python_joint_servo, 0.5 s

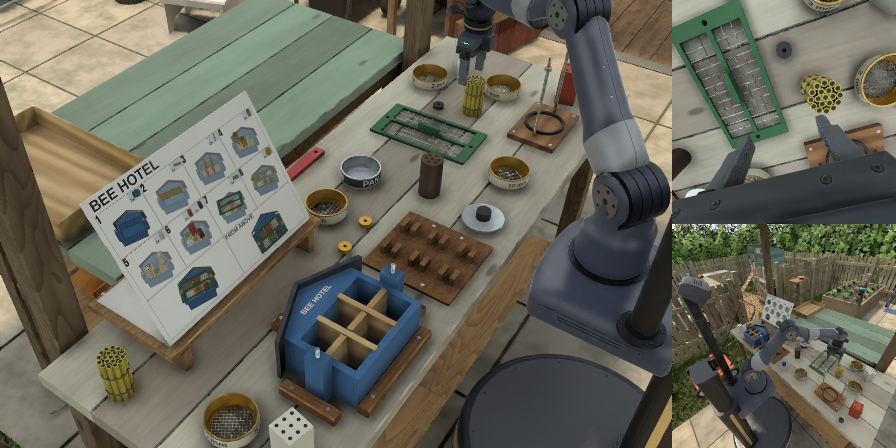R joints 31 49 52 0 79 -31, 556 -302 159, 0 0 -100, 0 -100 0, 76. Torso joints 509. Base. Camera -121 1221 1139, 43 -60 -67, -81 -58 0
arm.servo_j([0.547, 0.856, 0.904, -0.001, 1.383, -0.548])
arm.gripper.move(0.076)
torso.move(0.509)
base.move(0.000, 0.000, 0.000)

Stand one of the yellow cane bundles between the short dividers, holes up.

arm.servo_j([0.617, 1.011, 0.689, -0.004, 1.436, -0.624])
